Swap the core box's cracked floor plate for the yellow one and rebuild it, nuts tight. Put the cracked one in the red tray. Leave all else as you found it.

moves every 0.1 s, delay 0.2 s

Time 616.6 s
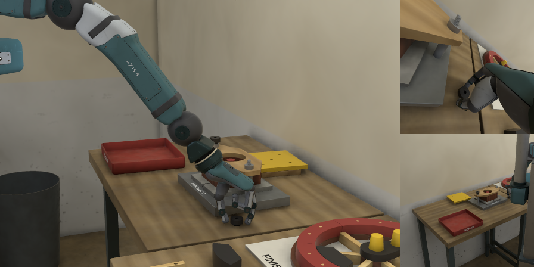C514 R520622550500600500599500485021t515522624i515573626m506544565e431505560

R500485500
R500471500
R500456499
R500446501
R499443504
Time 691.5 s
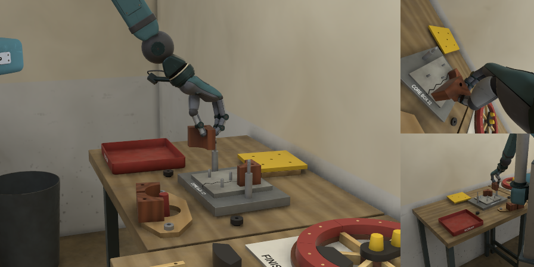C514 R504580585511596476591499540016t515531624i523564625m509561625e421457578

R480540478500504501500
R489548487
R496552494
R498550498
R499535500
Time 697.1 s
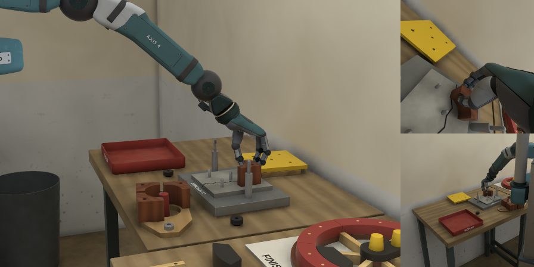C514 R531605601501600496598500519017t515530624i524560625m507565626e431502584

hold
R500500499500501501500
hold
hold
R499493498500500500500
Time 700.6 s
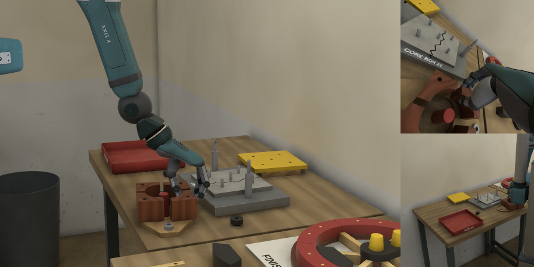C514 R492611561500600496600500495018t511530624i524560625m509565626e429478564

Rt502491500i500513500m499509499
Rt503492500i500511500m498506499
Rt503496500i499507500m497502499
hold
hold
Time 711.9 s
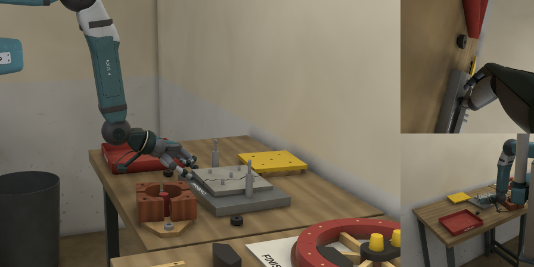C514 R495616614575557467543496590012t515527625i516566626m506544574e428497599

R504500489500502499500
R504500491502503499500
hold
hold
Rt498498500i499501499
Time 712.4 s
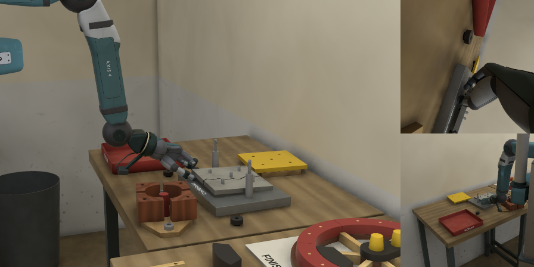C514 R496616611576554465542500591009t516530624i516566626m506544574e428498597

Rt498484500i500512499
Rt498481500i500513500
Rt498482500
Rt500493500i500504500
Rt501501500
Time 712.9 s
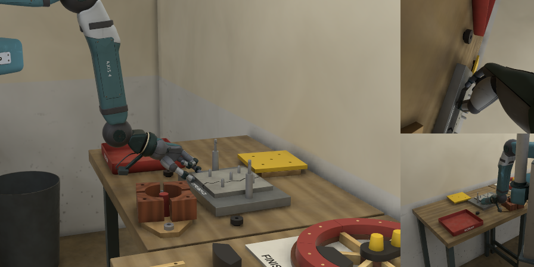C514 R496616611576554465542500591029t514516624i515576625m506544574e428498597

hold
R498500501500500501500t501503500
R494499502500500503500
R493491502501500505500
R494481502501501505500
R496481501501501504500
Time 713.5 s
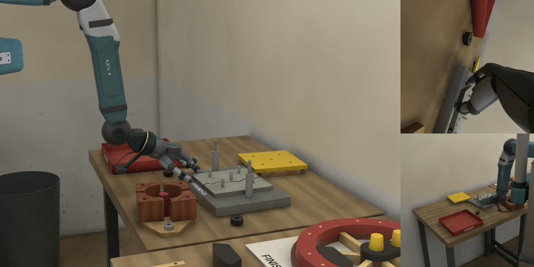C514 R495616612574557465542501591031t515515624i515578625m506544574e428497598

R498490500
hold
hold
R501499499
R504499498
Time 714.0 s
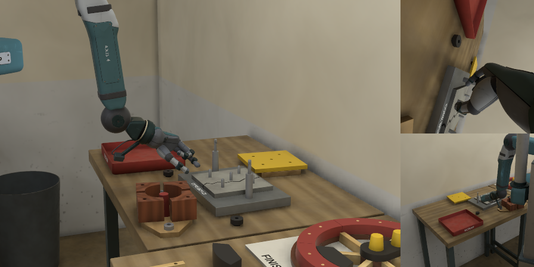C514 R493611612571560465543502590031t515515624i515578625m506544574e428489598

R507499497500501499500
R506500497
hold
hold
hold
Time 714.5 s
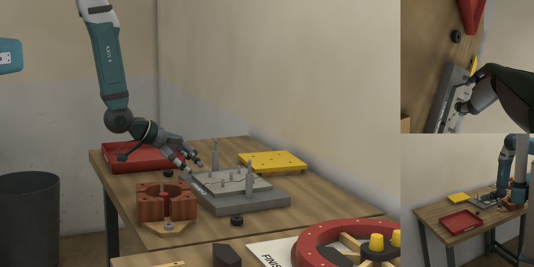C514 R496610611572560464544502590031t515515624i515578625m506544574e428489597

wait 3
R500505500501501500500
R501512500
R501515500501501500500
R501514500501501500500
R500509500
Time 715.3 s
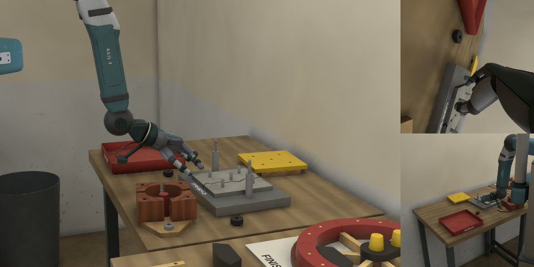C514 R496613611571560464544501590031t515515624i515578625m506544574e428492597

hold
hold
Rt501506500i500494500
Rt501512500i500488500
R500500500
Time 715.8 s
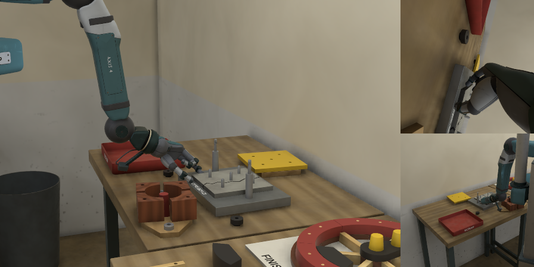C514 R496617611571560464545500589031t514515624i515578625m506544574e429496597

Rt501509500i500496500
Rt501502500i500501500
Rt501499500i501497500
Rt501503499i501492498m500500498
Rm500500497
Rt501505499m500500497
Rm500500497
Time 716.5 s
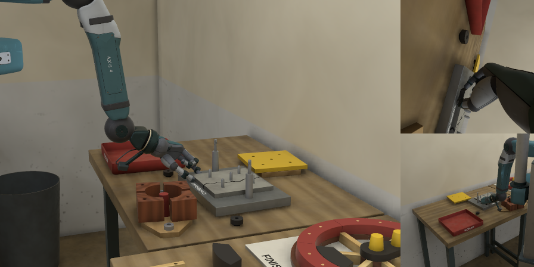C514 R496616611571560464545500589017t515524624i515569625m506544574e428496597

Rm500500497
Rm500500497
Rm500500497
hold
R503500498
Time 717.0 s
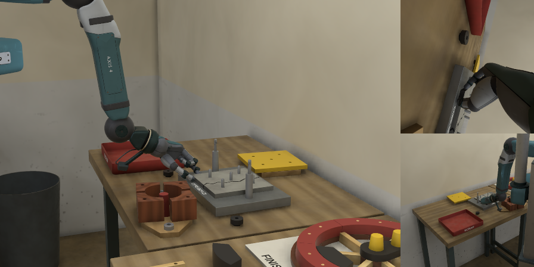C514 R496616611571560464545500589014t515526624i516567625m506544569e428496597

R505500498
R505498498
R505495498499500501500
R504493498498499501500
R504491498497499501500
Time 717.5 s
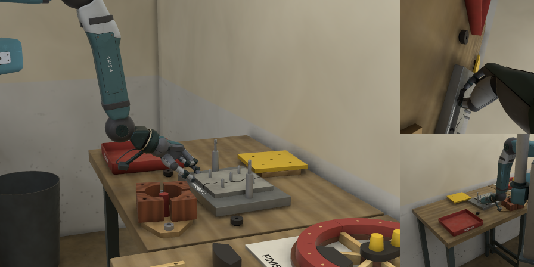C514 R496616611571561464545500589014t516526624i516567624m507544567e428495597

R504491498497499500500
R504491497498499500500
R503494496499500500500
R502497495500501500500
R502499495505503499500
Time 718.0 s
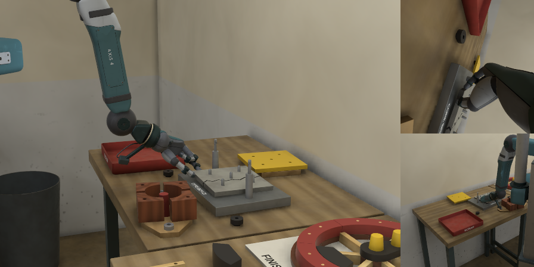C514 R496613611571561463543505590014t518526624i516567624m507544567e428491597

R502500496510506498500
R502500496512507497500i500493499
R502500496513507497500
R502501496513507497500
R502501496513507496500
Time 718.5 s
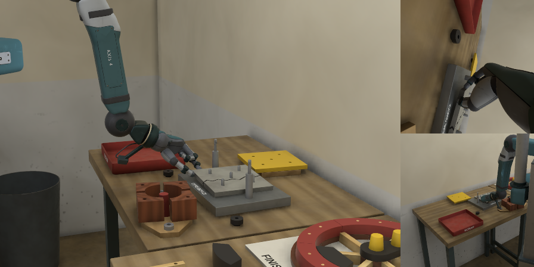C514 R496613611569563465548495588013t516528623i516568625m506544567e428492597

R502501495513506496500
R502502495513506496500
R502502495512505496500
R501502495512505495500
R502502495513505495500
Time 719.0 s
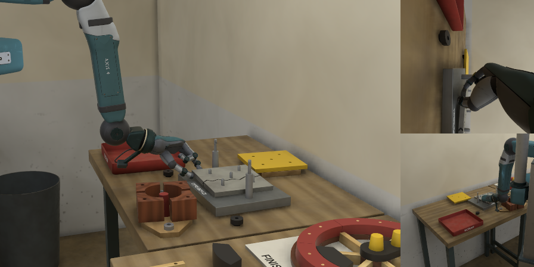C514 R496614612570567473556474579012t516529623i517568625m506544567e429497596

R502502496512504495500
R503501497508503496500t500501500i499492499m500500499
R505501498t501502500i499491498
R504500500501500499500t502504500i500491498m500501498
R503499502500499500500i500491498m500501498
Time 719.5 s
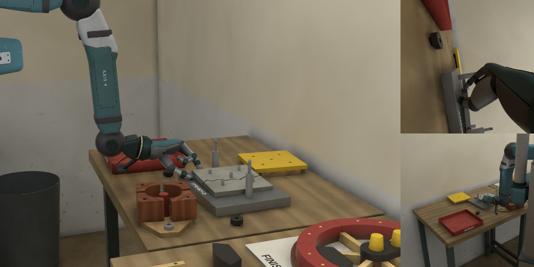C514 R495614612573566481558455569011t514529623i517567625m507544567e429503596

R502499502495498501500
R502501502491497502500m500500498
R502502502488496503500t502507499
R501502503487495503500
R501502504487495502500
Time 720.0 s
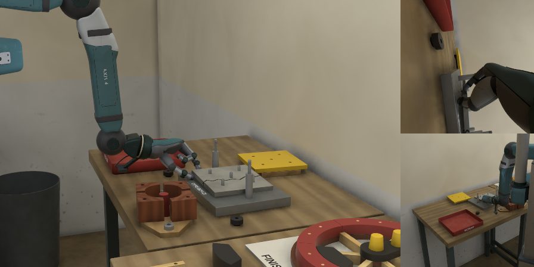C514 R496614613573565479556460572011t514527624i516561624m507545564e429502596

R501502504488495502500t501505499
R501502503487494501500t501500501i499507502m500499508
R501502503487494501500
R501503503487494501500
R500503502487494500500
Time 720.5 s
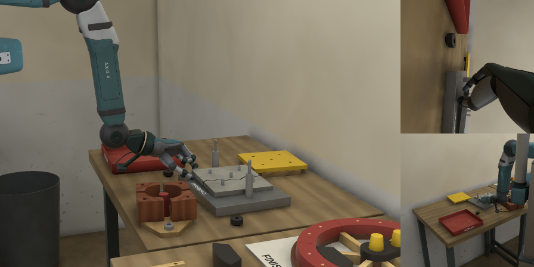C514 R495615614573562471551480584008t515528624i516559624m507544564e428499598

R500503502487493500500m500500502
R501503502489494500500m500500502
R503502496494498499500t501502500m500500502
R506501491500502498500m500500502
R505500492t500501499
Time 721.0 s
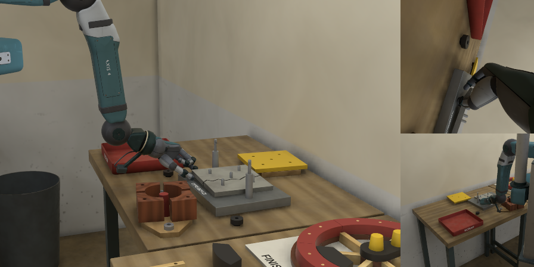C514 R495616614576556466541500591012t515527625i516565625m507543572e428497599

hold
hold
Rt500498500
R500500500t500497500i500501500
R501500499
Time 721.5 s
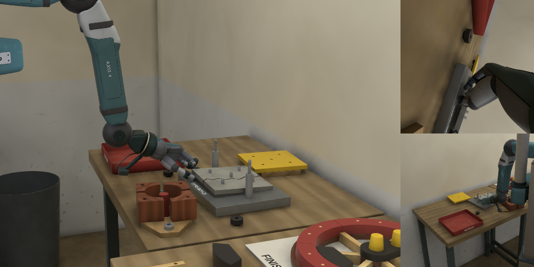C514 R497616611576555465543499590009t515530624i516565625m507543574e429498597

R502500499499500501500t500496501i500502500
R502500498498500501500t499496501
R503500498498499501500t499493501i499503500
R503500499t499493501i499503500
R504500499500500500500t499491500i499506500
R504499499t499493500i500506500
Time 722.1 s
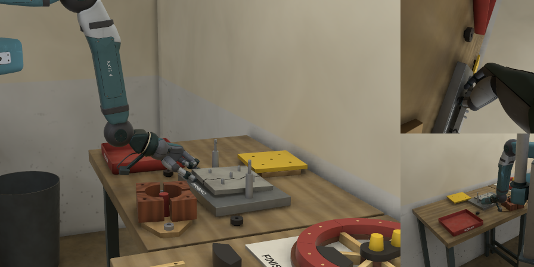C514 R497616610575555464542502591014t516526624i515567625m507543574e429498597

R503499498500500499500t499492500i500508500
R503499499i500507500
R503500499t499494499i500508499
R503500499m499500501
R503500498500500499500t499495499i500507499
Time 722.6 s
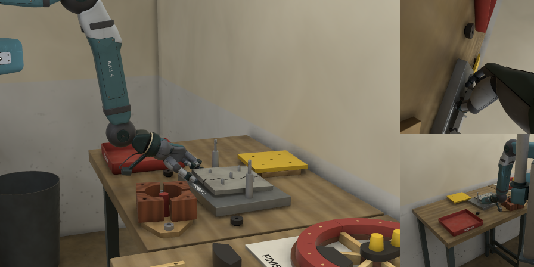C514 R499616610576554463543502590029t515515625i515576625m507543574e429498596

R503500498
R503500498t498495500i500506500
R504500499500500500500
R504500499500500499500t498495500i500505501
R504500499
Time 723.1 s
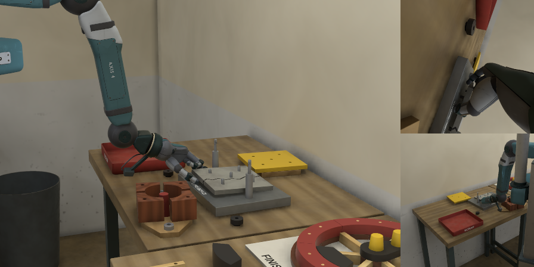C514 R500616609576553463543501590040t516509624i515585624m506543574e429499596

R503500498t498495500i500504500m501501500
R503499498
R504499498500500499500t497495500i499504500
R504500498t498497500
R504500499t498499500i499501500
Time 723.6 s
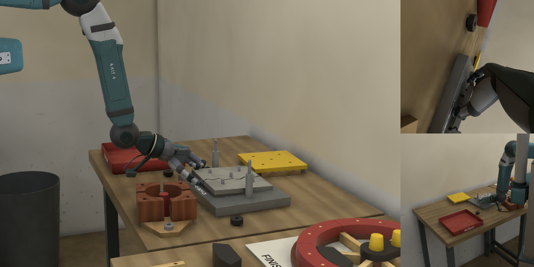C514 R502617608576552462544501590050t515502624i516591625m506544574e429500595

R503499499500500500500t498501500
Rt500508501i500493501m500499499
Rt499512501i500489501m500500497
Rt499513501i500489501
R500500500t499510501m500500497
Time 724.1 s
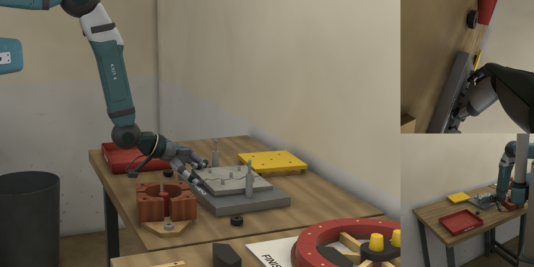C514 R503617608577552462544501590054t516499624i516594625m507544574e429500595

R500501500500499497500t499508500i500495500m500500497
R500503499499499495500t499506500i500496500m500500497
R500504499498499495500i499497500m500500497
R500505500499499497500m500500497
R500505500499499498500t499504500m500499499
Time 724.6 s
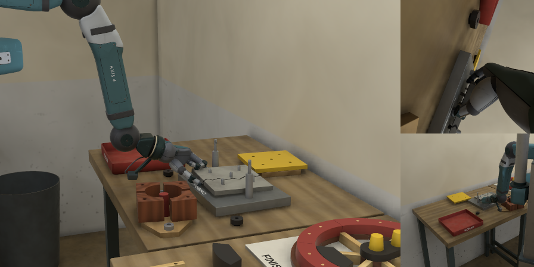C514 R503617608579549462543500590049t516503624i516590626m507544569e429502595

Rt499503500i499497500m500499500
Ri500498500m500499502
Rt500502500m500499502
R501503501m499500502
R501501500499499500500t500501500i500499500m499500502
R501500500498499499500t499499500i499500500m500499504
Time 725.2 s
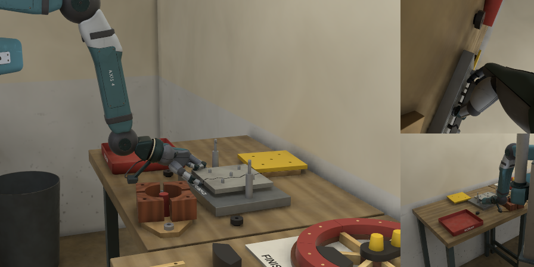C514 R503617607581545462543500590048t515504624i516591625m507544568e429504595

R502499499498499499500t499498500i499501500m500499504
R502499499498499499500i499501500m500499504
Rt497497500m500500503
Rt496498500i498500500m500501503
Rt495498500m500501503
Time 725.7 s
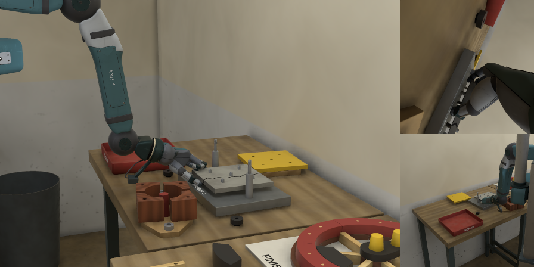C514 R503616607581543461542503591050t518502624i517593625m506543572e429504594

Ri497500500m500501504
Rt495500500i497499500m500501503
R501498499500500499500t495500500
R501497499500500498500m499502503
R501495499499500497500t494500500i497499500
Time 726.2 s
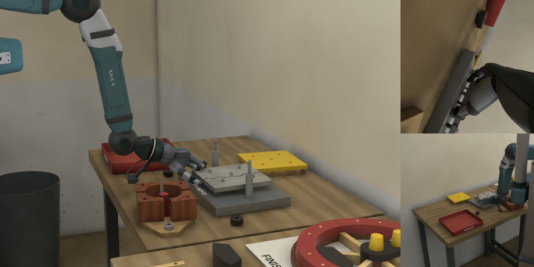C514 R503616607582543462541503591052t517500624i516593626m506543574e429504594

R500494498499500497500t497502500i499498500m500501500
R500494498499500497500t498503500i499497500m500500498
Rm500500497
Rm500500497
Rm500499497
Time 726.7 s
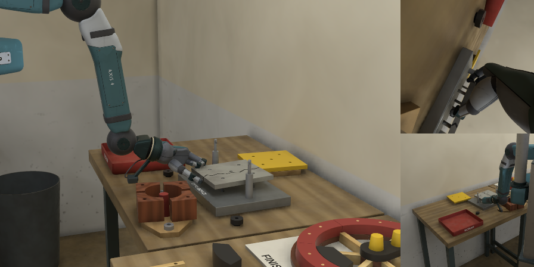C514 R503614607583540462541502591052t518501625i516592626m506544574e429503594

R500500500500500500500
hold
hold
R500497499500500499500
R500494499
R500492499
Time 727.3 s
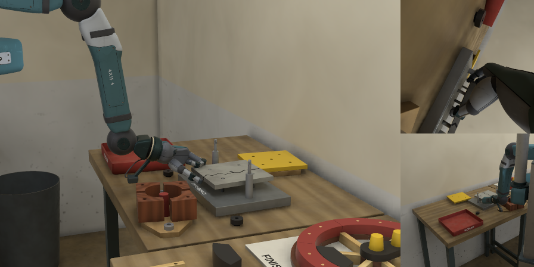C514 R503614607583540462541502591052t518501625i516592625m506544571e429503594

R500492500
hold
hold
hold
R500497499500500499500
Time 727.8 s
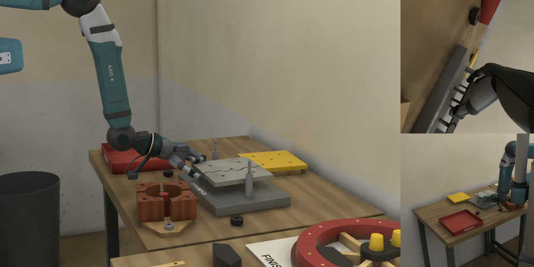C514 R503611607583540462541502591051t519501625i517592626m506543571e429500595

R500494499501500498500
R500493499
R499494500501500498500
R499493500500500498500
R499493499500500497500
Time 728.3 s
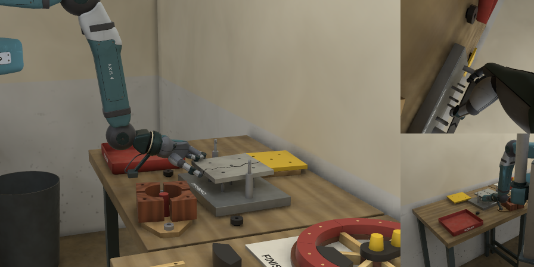C514 R503609607584539462541500591051t518501625i517592626m506543571e429499594

R500495499
hold
hold
hold
R499486500500500499500
R499473500
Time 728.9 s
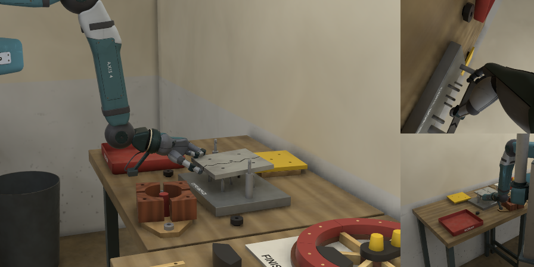C514 R503607607585537462541499591051t518501625i517592626m506543571e429498594

R500466500501500498500
R500468499
R502473502
R505481505
R509490512500498500500
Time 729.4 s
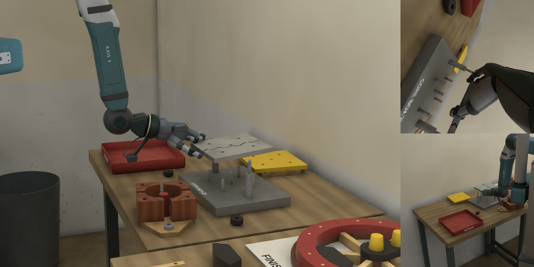C514 R503596607585536463541497591051t518501625i517592626m506543571e429487594

R513495519500497499500
R515498523500497499500
R515499523500497499500
R509499515
R502500506500499500500
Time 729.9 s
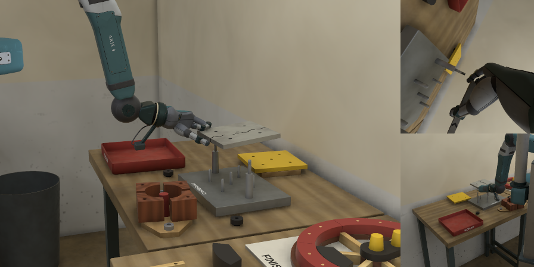C514 R508590614587536466538497592051t518501625i516592626m506543571e427484597

hold
hold
hold
R500499500 B495500500
B486500500
B475500500
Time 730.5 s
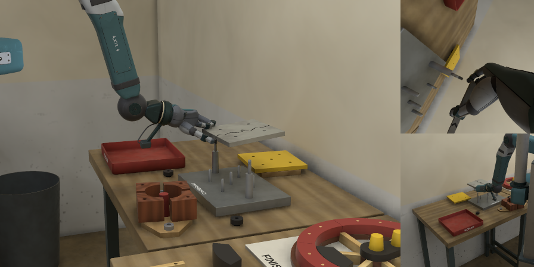C514 R511590618587536467536497593051t518501625i516592626m506543571e427485598

B465500500
B455500501
B447500501
B441500501
B436500500
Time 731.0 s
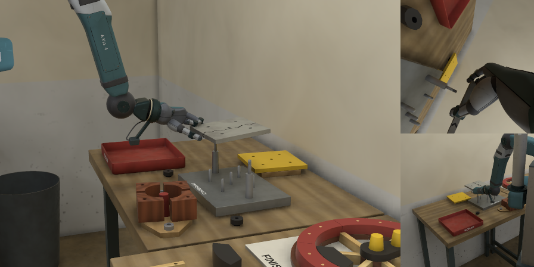C514 R501590627587536467536497593051t518501625i516592626m506543571e417485608

B432500500
B429500500
B428500500
B429500500
B431500501
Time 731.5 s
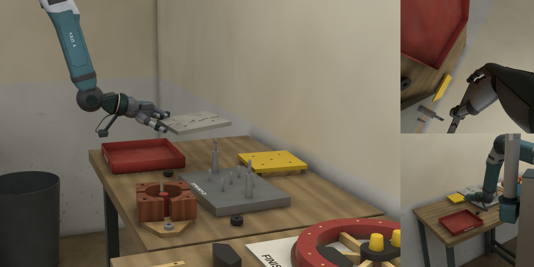C514 R475590650587536467536497593051t518501625i516592626m506543571e392485630

B436500501
B441500500
B449500500
B456500500
B466500500
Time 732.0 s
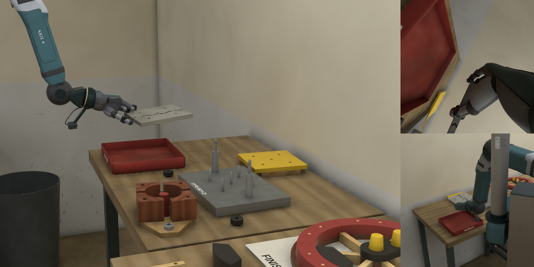C514 R449590673587536467536497593051t518501625i516592626m506543571e366485653

B476500500
B487500500
hold
hold
hold
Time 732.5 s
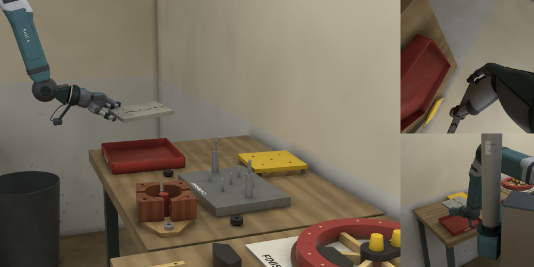C514 R437590684587536467536497593051t518501625i516592626m506543571e354485663

hold
hold
R501513497
R503527494499501500500
R503535494t498502500
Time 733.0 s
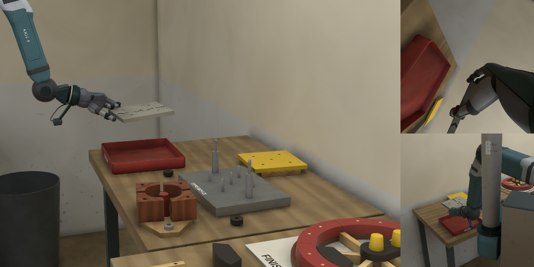C514 R437590683587536467536497593051t518501625i516592626m506543571e354485663

R502535497499500500500m500500501
R500535498499500501500
R499534499499500502500
R500529500500500503500i499499500
R500523500501501505500
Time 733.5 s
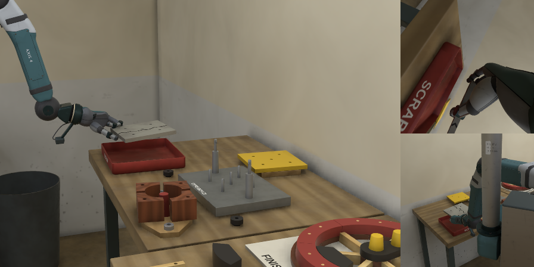C514 R439607681587537466537499593051t518501625i516592626m506543571e355501663

R500515500502502506500t497501500
R501509500503502507500
R502507499505504510500m500500501
R503507499506505513500
R503506499506506514500
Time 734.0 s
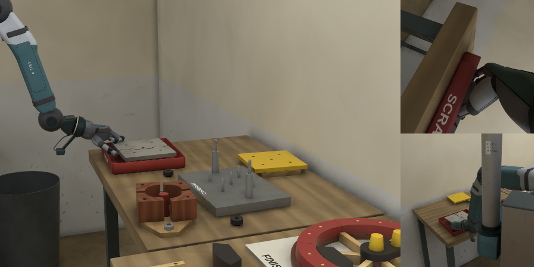C514 R439618681582545465539500592051t517501625i517592626m506543571e354509662

R502505499506505511500
R501503499504504506500
hold
hold
hold
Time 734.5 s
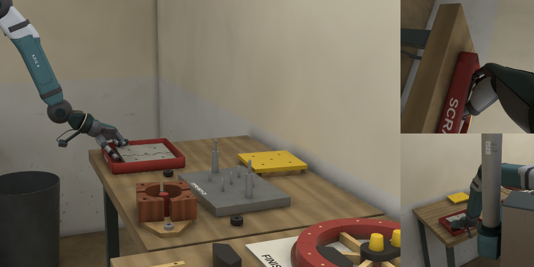C514 R440621681568564464547500588050t513502624i516592625m506543572e355506661

R499499501502501502500
R498499501503502505500t502499500i500501500m500500501
R498499502503503505500t501495500i499504500m500500502
R498498501503502504500t501493500i499506500
R498490501t501493500i499506500
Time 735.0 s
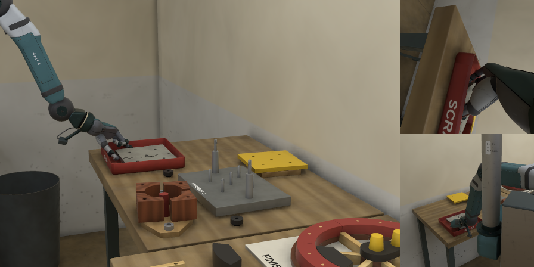C514 R439622681564568464549500587050t514502625i516592626m506543573e355505662

R498481500501501501500t502495500i500503500
R498476500
R498479500500500500500t501500500
R499487500t500501500
hold
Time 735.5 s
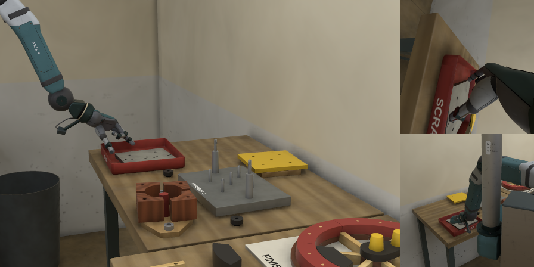C514 R438614682561571465550500587061t516494625i515598626m506543574e355497662

hold
hold
R500481500
R500461499
R501448493500501500500
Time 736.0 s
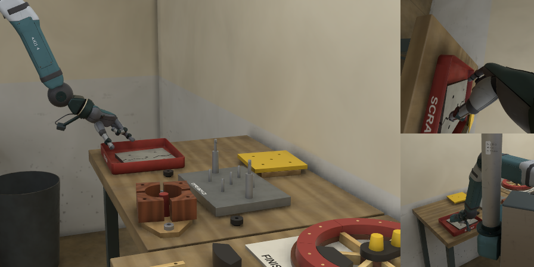C514 R438612682561571465550500587060t516495625i515598626m506543574e355494662

R500450483500503500500t499504500i500497500
R501465465500505500500t499502500i500498500m500500499
R502482450499508499500t500503500i500497500m500501500
R502495441499509499500m500500499
R502499440499509499500t500499500i500501500m500500501
